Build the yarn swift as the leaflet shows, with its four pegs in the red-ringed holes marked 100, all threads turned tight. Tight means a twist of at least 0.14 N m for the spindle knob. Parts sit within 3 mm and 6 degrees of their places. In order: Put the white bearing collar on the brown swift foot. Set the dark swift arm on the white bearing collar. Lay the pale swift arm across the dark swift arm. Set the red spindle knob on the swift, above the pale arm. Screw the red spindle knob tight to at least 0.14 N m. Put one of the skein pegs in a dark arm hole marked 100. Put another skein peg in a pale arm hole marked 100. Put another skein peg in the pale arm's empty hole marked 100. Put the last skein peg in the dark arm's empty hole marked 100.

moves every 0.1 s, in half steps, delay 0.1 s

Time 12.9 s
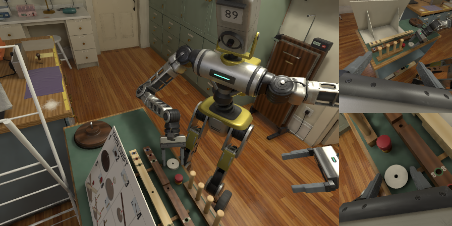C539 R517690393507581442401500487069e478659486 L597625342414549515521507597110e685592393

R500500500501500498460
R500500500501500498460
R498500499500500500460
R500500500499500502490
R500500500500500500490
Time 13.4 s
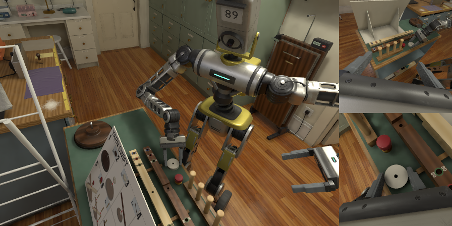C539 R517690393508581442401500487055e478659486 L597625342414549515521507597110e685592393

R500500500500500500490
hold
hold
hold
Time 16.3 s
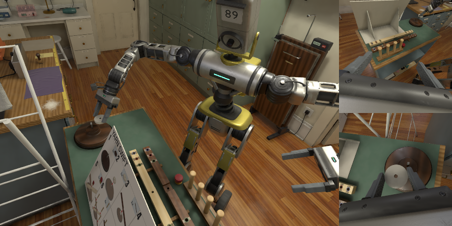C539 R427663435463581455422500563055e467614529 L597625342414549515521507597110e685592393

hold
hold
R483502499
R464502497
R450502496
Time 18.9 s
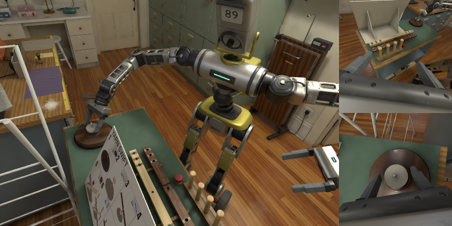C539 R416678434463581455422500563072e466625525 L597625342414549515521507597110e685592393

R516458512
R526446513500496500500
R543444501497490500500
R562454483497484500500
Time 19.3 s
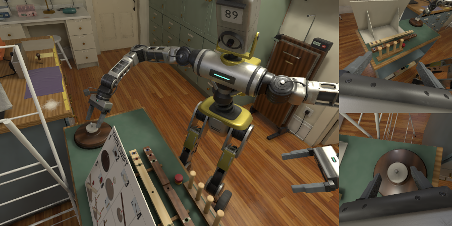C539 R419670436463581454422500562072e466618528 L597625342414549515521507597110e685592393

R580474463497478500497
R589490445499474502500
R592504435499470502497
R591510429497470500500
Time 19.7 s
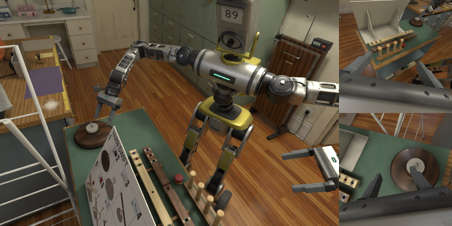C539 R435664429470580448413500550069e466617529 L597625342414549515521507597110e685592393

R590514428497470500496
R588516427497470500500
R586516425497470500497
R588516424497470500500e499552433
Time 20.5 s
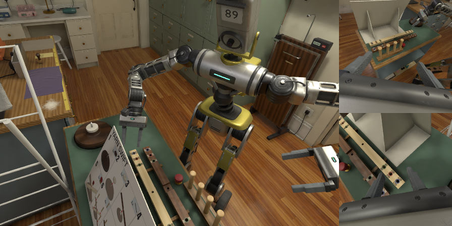C539 R475670396497578437400500504051e467644499 L597626342414549515521507597110e685592393

R583514423496468499500
R582514422497468500500
R582514422498468499500
R581514423497468498500
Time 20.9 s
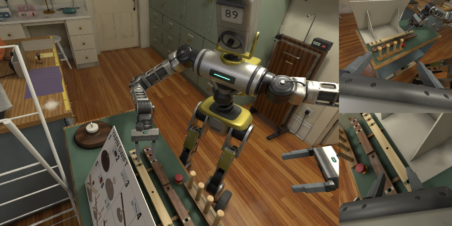C539 R490673382510576436401500484051e470649485 L597625342414549515521507597110e685592393

R576514425496470499500
R574514428497472500500
R563514440498476499500
R543512458498482499500
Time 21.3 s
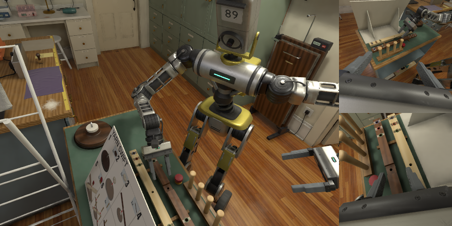C539 R507676365525575439407500462051e476651467 L597625342414549515521507597110e685592393

R524508476498490499500
hold
hold
hold
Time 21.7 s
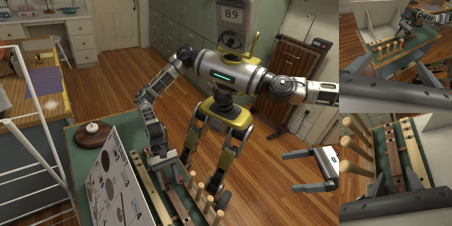C539 R513678359531574441411500454051e479651461 L597626342414549515521507597110e685592393

R500500500500500500500
hold
R502510494
R506524489
R510538485
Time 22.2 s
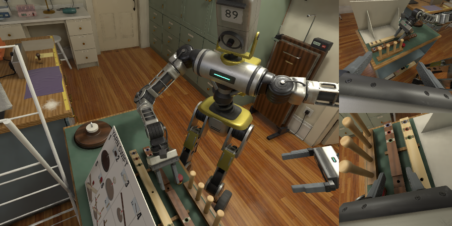C539 R513679359531574441411500454051e480651460 L597625342414549515521507597110e685592393

R509542482
R510536485
R506526489
R503514492499500502500
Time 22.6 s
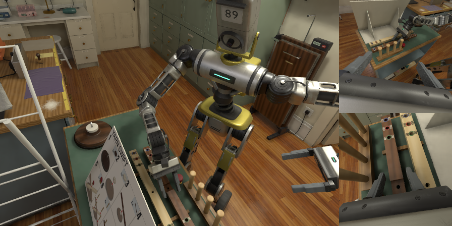C539 R516687355531574441411500454051e484653458 L597626342414549515521507597110e685592393

hold
R500500500
hold
R499500502500500500460
R500500500500500500460
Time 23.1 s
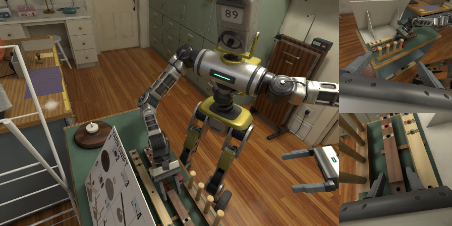C539 R516688354531574441411500454051e484653457 L597625342414549515521507597110e685592393

R500500500500500500460
hold
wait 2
R500480500
R499460502
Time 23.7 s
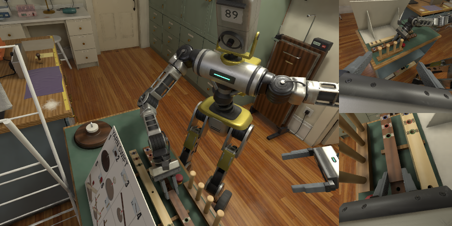C539 R516688355531574441411500454031e484653458 L597625342414549515521507597110e685592393

R490446513
R479448530500502500500
R461454553500506500500
R446462575501508498500
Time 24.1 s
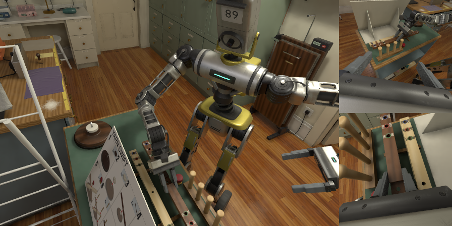C539 R514679357530574440411499454031e480651459 L597626342414549515521507597110e685592393

R439472587501510498500
R437478590500510500500
R436482592500510500500
R434484593500510500500
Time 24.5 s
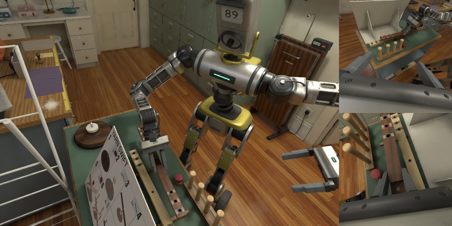C539 R500672377525574438408499462031e469647482 L597625342414549515521507597110e685592393

R434486593500510500500
R433486592500510500500
R433486592503510500500
R433486592503512500500
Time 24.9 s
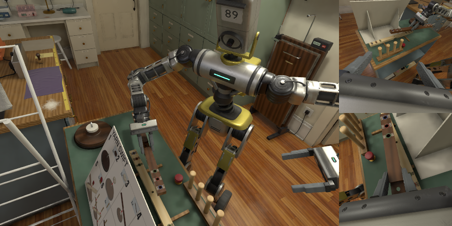C539 R487669394521574436405499468031e466642500 L597625342414549515521507597110e685592393

R432486589500514500500
R428486588500516500500
R423488585500522500500
R420490579502528501500
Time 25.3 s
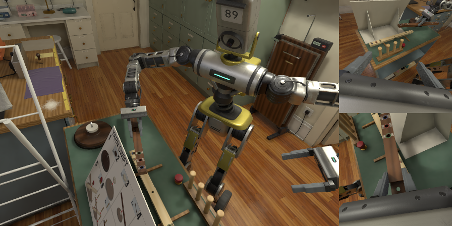C539 R471666416514574434402500480031e466620526 L597625342414549515521507597110e685592393

R420492569502534501500
R422492558502536501500
R428492550500538500500
R435492543500540500500
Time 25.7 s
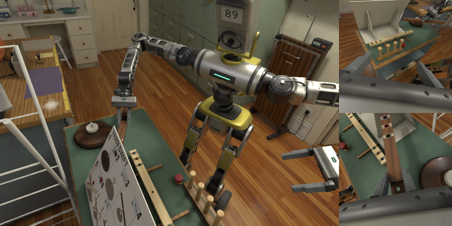C539 R456664428499574433400499501031e469604534 L597625342414549515521507597110e685592393

R441494540501540498500
R444494535503538500500
R445492531502538501500
R451492527500540500500
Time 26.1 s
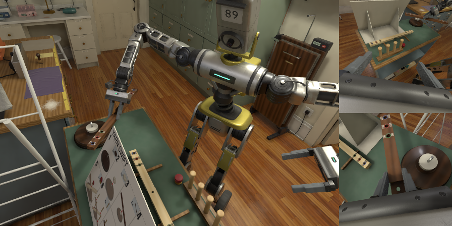C539 R443663437480574436404500530031e471593536 L597625342414549515521507597110e685592393

R453494524500540500500
R454494523500540500500
R457496519500540500500
R458496518500538500500
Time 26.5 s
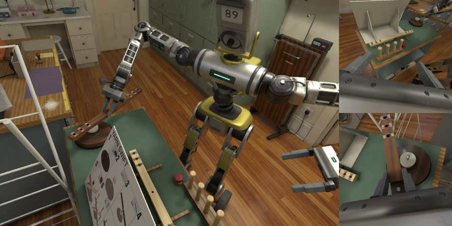C539 R431661443460574446419499559031e472594537 L597625342414549515521507597110e685592393

R460500515500538500500
R462504513500538500500
R467508510500538500500
R468512508500534500500
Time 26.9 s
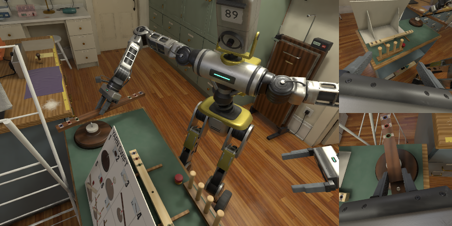C539 R424662446448574458436500577031e470599535 L597625342414549515521507597110e685592393

R478512506500526500500
R485508503500518500500
hold
hold
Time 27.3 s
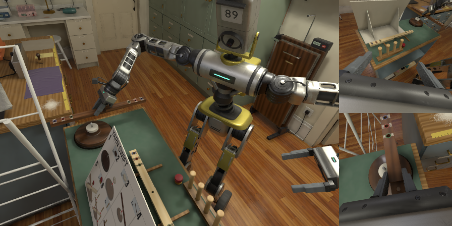C539 R419664447441574469453500588031e468607532 L597625342414549515521507597110e685592393

R500500500
hold
R498500499
R491500485
R481500470
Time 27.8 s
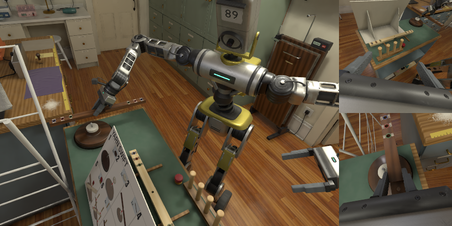C539 R418664447441574469454499589031e467610531 L597625342414549515521507597110e685592393

R471500452
R465500444
R466500446
R472502455
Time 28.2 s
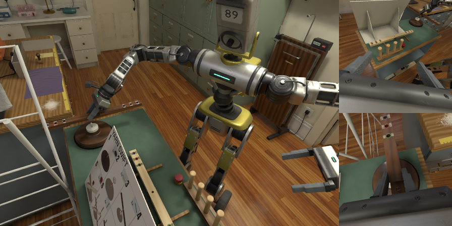C539 R413664438441575469454500589031e465621524 L597625342414549515521507597110e685592393

R484510472
R493518489
R498522499
R502522501
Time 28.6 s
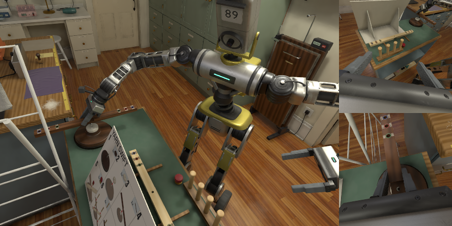C539 R408667431441574469454499589031e464628517 L597626342414549515521507597110e685592393

R501524498
R500530500
R500530500
R500530500
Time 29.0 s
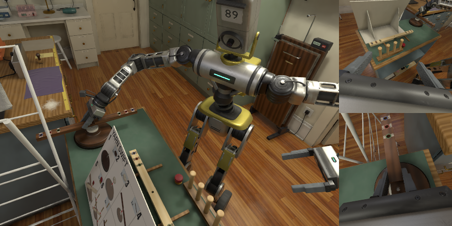C539 R409672431441574469454500589032e464629517 L597625342414549515521507597110e685592393

R500516500
hold
hold
R500502500500500500517
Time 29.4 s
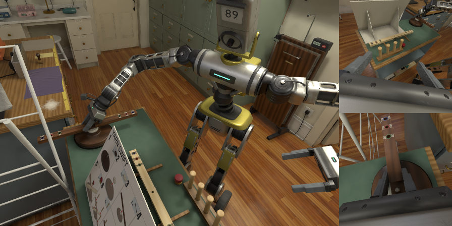C539 R408676431440574469454500589031e465631516 L597625342414549515521507597110e685592393

hold
hold
hold
R502496501
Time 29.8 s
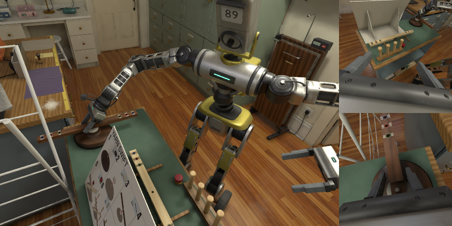C539 R408676431440574469454500589048e465631516 L597625342414549515521507597110e685592393

R508484503
R515468507
R526452505500496500500
R540444501500492500500
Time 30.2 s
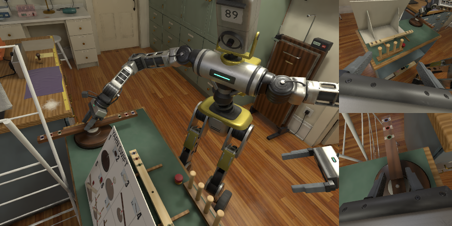C539 R412670432441574469453500588048e464628519 L597625342414549515521507597110e685592393

R555450485500482500500
R569466470500470500500
R573482458500464500500
R574494451500464500500
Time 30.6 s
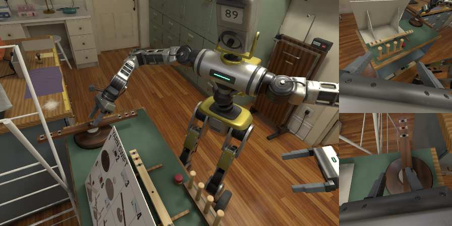C539 R423662428446574460440499580048e464624521 L597626342414549515521507597110e685592393

R575504447500462500500
R573510446500462500500
R572512447498462499500
R569512448498462499500e497518478
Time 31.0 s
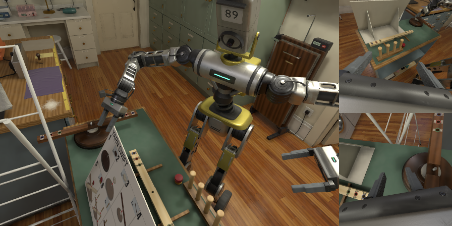C539 R439663417459574447420499561048e464627519 L597625342414549515521507597110e685592393

R569514448500462500500e495518473
R569514445499464502500
R566514445497464500500
R565514447498462499500
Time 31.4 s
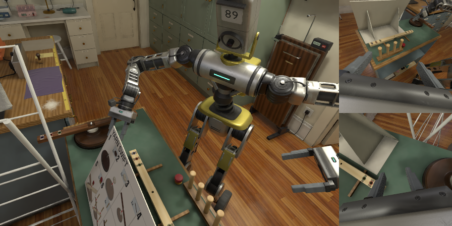C539 R454666406474573437407499537048e464631513 L597626342414549515521507597110e685592393

R565516447500462500500
R563516445498462499500
R563518445498462499500
R561518449500464500500
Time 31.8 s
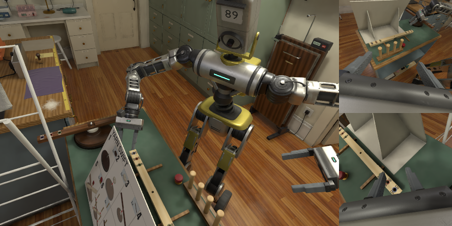C539 R467669394494573432400500509048e464637504 L597625342414549515521507597110e685592393

R560518446500464500500
R558518446498462499500
R556518445498462499500
R552520444500464500500
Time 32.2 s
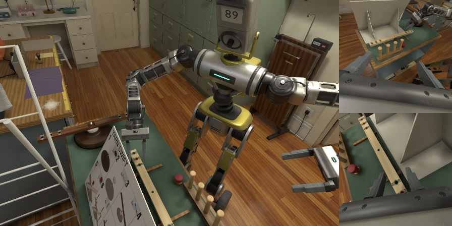C539 R480673383513573432402500482048e465642493 L597625342414549515521507597110e685592393

R546522445500466500500
R536520447498468499500
R524516460497476500500
R514512473499484502500
